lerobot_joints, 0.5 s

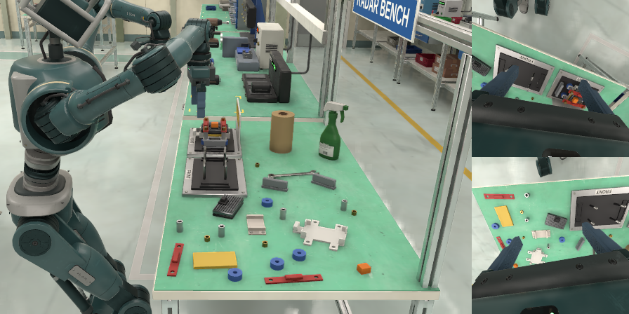R joints 125 31 -98 100 -59 95 -112, 405 -104 1189, 0 0 -100, 0 100 0, 110. L joints -15 127 37 123 -51 84 -132, 329 256 1162, 0 0 -100, 0 100 0, 110. Torso joints 430. Base. Camera 214 -1463 1619, 20 90 -39, 98 -20 3
{"right_j1.pos": 124.8, "right_j2.pos": 31.3, "right_j3.pos": -98.0, "right_j4.pos": 100.2, "right_j5.pos": -59.0, "right_j6.pos": 95.2, "right_j7.pos": -111.7, "right_grip.pos": 100, "left_j1.pos": -15.5, "left_j2.pos": 126.7, "left_j3.pos": 37.3, "left_j4.pos": 123.4, "left_j5.pos": -51.3, "left_j6.pos": 84.0, "left_j7.pos": -131.6, "left_grip.pos": 100, "t1.pos": 430.3, "forward.pos": 0.0, "left.pos": 0.0, "turn_left.pos": 0.0}

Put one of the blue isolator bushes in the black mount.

{"right_j1.pos": 124.9, "right_j2.pos": 31.4, "right_j3.pos": -97.9, "right_j4.pos": 100.4, "right_j5.pos": -59.0, "right_j6.pos": 95.2, "right_j7.pos": -111.6, "right_grip.pos": 100, "left_j1.pos": -15.3, "left_j2.pos": 126.6, "left_j3.pos": 37.3, "left_j4.pos": 123.5, "left_j5.pos": -51.2, "left_j6.pos": 84.0, "left_j7.pos": -131.6, "left_grip.pos": 100, "t1.pos": 430.4, "forward.pos": 93.2, "left.pos": 24.7, "turn_left.pos": 15.4}
